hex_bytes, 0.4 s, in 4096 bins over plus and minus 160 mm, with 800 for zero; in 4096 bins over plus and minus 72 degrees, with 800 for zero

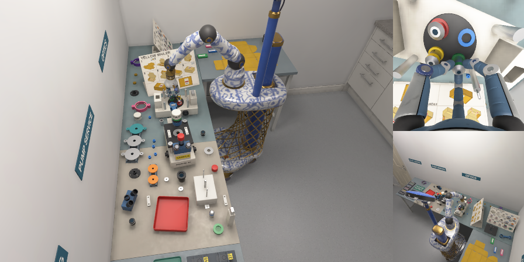R -173 1171 1378, -3 100 2, -100 -3 9, 18, tips 0 -16 146, 15 8 146, -15 9 146. Base. Camera 2093, 0 75 66, 100 0 0

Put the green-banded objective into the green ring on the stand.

8057FF801805802D5FFA0800800800800800800800800800800800800
